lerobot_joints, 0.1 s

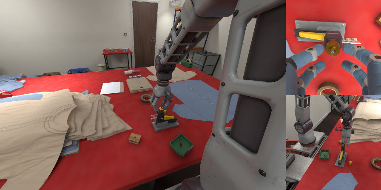R joints 8 10 123 0 47 -101, 718 -56 149, 0 -1 -100, -7 100 -1, 31, tips 18 -23 146, 18 24 146, -18 23 147, -18 -23 146. Torso joints 336. Base. Camera 321 165 527, 80 -23 -55, -28 -96 0
{"j1.pos": 7.6, "j2.pos": 10.1, "j3.pos": 122.7, "j4.pos": -0.5, "j5.pos": 47.4, "j6.pos": -101.5, "grip.pos": 25, "thumb_x.pos": 18.1, "thumb_y.pos": -23.3, "thumb_z.pos": 146.2, "index_x.pos": 18.4, "index_y.pos": 23.7, "index_z.pos": 146.4, "middle_x.pos": -18.4, "middle_y.pos": 23.2, "middle_z.pos": 146.7, "ring_x.pos": -18.4, "ring_y.pos": -22.8, "ring_z.pos": 146.3, "t1.pos": 336.0, "forward.pos": 0.0, "left.pos": 0.0, "turn_left.pos": 0.0}

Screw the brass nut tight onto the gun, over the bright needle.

{"j1.pos": 6.5, "j2.pos": 9.4, "j3.pos": 123.6, "j4.pos": -0.5, "j5.pos": 46.9, "j6.pos": -131.3, "grip.pos": 24, "thumb_x.pos": 18.1, "thumb_y.pos": -23.1, "thumb_z.pos": 146.2, "index_x.pos": 18.4, "index_y.pos": 23.0, "index_z.pos": 146.4, "middle_x.pos": -18.4, "middle_y.pos": 23.0, "middle_z.pos": 145.9, "ring_x.pos": -18.4, "ring_y.pos": -22.5, "ring_z.pos": 145.9, "t1.pos": 336.0, "forward.pos": 0.0, "left.pos": -0.1, "turn_left.pos": 0.0}
